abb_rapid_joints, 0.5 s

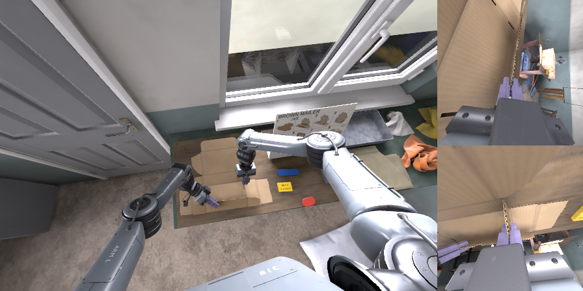R joints 51 27 -98 68 -71 -2 138, 307 -191 68, -46 7 -88, -14 -99 0, 6. L joints 41 -2 -103 25 -67 40 30, 240 -7 45, -66 -53 -54, -67 9 73, 7. Torso joints 706. Base. Head -17 69. Camera 214 -16 963, 35 -10 -93, -29 -96 0
T_ROB_R: MoveAbsJ [50.7,26.8,-98.1,67.8,-71.2,-1.7,138.2], vmax, fine, tool0;
T_ROB_R: g_MoveTo 6.3;
T_ROB_L: MoveAbsJ [40.9,-2.2,-102.6,25.3,-67.2,39.7,29.9], vmax, fine, tool0;
T_ROB_L: g_MoveTo 6.9;
Set_torso [706.2];
Set_base [0.0,0.0,0.0];
Set_head [-16.6,68.8];

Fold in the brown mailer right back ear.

T_ROB_R: MoveAbsJ [48.9,32.5,-97.8,80.2,-64.7,-13.1,143.4], vmax, fine, tool0;
T_ROB_R: g_MoveTo 0.0;
T_ROB_L: MoveAbsJ [34.1,12.3,-82.5,50.9,-65.1,13.2,29.3], vmax, fine, tool0;
T_ROB_L: g_MoveTo 0.4;
